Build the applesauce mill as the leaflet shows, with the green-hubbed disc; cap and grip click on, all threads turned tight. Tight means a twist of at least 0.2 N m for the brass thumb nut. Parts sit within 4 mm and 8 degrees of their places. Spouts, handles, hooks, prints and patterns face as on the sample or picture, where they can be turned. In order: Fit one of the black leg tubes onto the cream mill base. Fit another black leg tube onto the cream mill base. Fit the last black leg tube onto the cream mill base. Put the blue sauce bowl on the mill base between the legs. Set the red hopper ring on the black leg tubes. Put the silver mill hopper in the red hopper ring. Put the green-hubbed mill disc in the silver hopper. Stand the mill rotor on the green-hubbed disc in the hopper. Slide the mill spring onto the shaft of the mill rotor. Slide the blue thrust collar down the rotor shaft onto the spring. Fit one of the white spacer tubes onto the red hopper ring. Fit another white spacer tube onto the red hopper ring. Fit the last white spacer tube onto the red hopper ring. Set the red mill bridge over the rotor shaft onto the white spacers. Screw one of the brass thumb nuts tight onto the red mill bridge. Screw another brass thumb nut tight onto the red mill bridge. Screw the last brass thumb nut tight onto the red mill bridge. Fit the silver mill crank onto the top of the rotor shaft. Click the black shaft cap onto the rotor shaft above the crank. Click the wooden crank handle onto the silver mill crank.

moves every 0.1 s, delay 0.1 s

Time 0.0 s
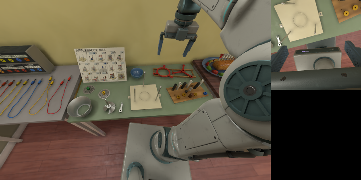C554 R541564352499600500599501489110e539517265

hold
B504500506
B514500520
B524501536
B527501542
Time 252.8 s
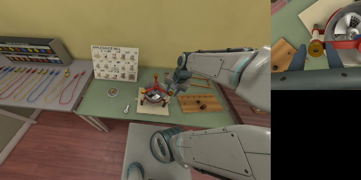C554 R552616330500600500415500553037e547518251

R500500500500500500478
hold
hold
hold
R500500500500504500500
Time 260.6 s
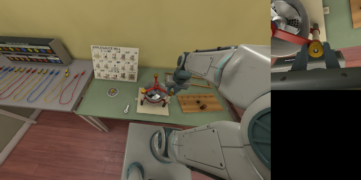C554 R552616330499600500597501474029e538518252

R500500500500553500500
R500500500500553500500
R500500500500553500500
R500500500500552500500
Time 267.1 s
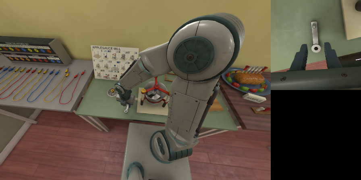C554 R483651324500600499596500471032e528522294

R500505499500499500500
hold
hold
hold
R500505503500501500500
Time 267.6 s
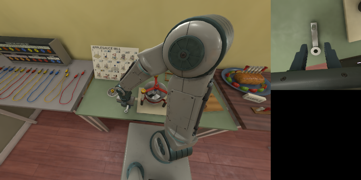C554 R483652324500600499596500472032e527523295

R500510505501502500500
R500518505
R500522501
R500519500
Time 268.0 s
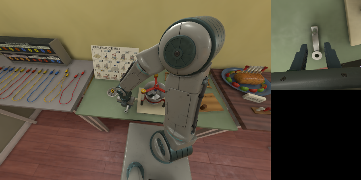C554 R483656326500600500595500470032e525525299

R500512500
hold
hold
hold
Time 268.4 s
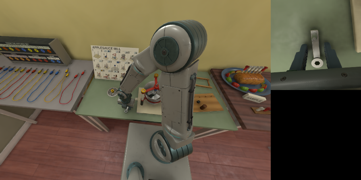C554 R483662325500600500596500470032e522527303

R500500500500500500468
hold
hold
hold
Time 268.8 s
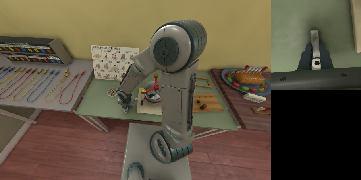C554 R483662326500600500596500470013e522527303

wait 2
R500495500
R500489500
R500478500
R500468500
R501456500
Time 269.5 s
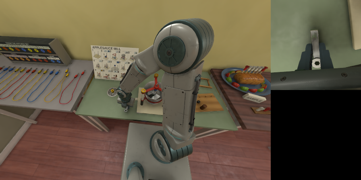C554 R483656326500600500596500470013e526524297

R501448500
R501444500
R502444500499502500500
R506445502499505500500
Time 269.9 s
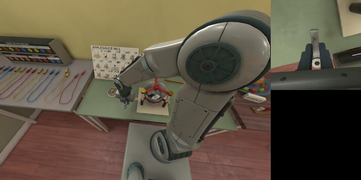C554 R483638326499600500596501470013e531519282

R512446503500508500500
R520452505500512500500
R526461507500516499500
R529473509500519499500
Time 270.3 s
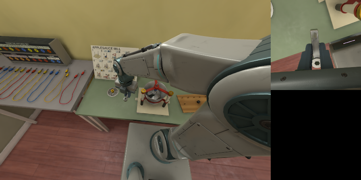C554 R489614328499600500591501458013e535517261

R530482509500520500500
R531488508500520500500
R531490508500520500500
R530491508500519499500
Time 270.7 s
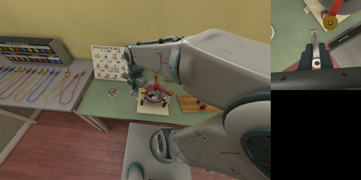C554 R500607331499600500578501437013e535517256

R530490509500519499500
R530490509500519500500
R530490509500520500500
R530491508500520500500
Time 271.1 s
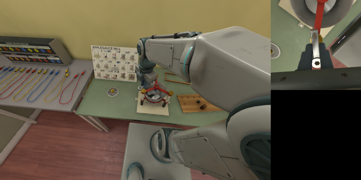C554 R512603334499600500558500418013e535518253

R530491508500520499500
R531490508500519500500
R530489508500519500500
R530490508500519500500
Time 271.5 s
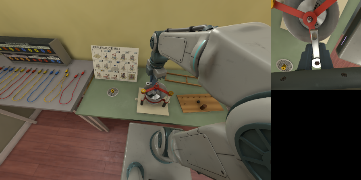C554 R524600338499600500532500405013e535518253

R530491508500520499500
R528491508500519500500
R526492507500517500500
R521498506500513500500
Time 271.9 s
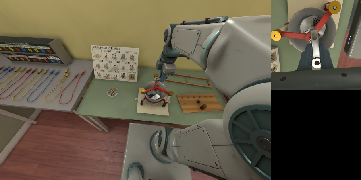C554 R536596341499600500505500400013e535517255

R515504504500510499500
R509509502
R504510501500502500500
R501507500
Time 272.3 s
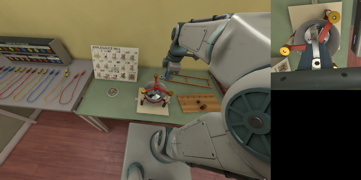C554 R543597343500600500491500400013e535517257

hold
hold
hold
R497504501
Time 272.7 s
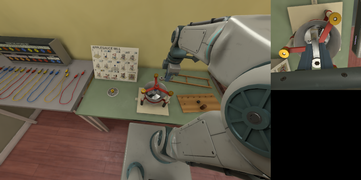C554 R543598343500600500490500400013e535517258

R494508500
R491514500
R491517500
R493516500
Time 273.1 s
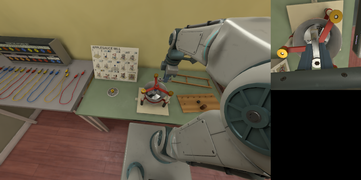C554 R541603343500600500490500400013e536517260

R497513500
R500511500
R501512500
R501514500
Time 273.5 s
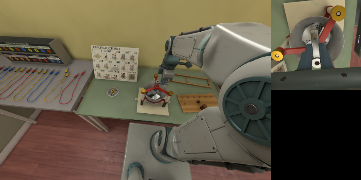C554 R539608343500600500490500400013e536517261

R501514500
R500511500
R500507500
R500503500
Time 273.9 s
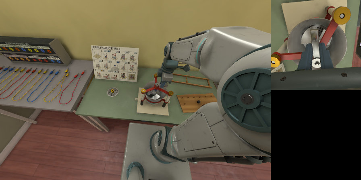C554 R540613343500600500490500400013e537517263

hold
hold
R500501500500500500515
hold
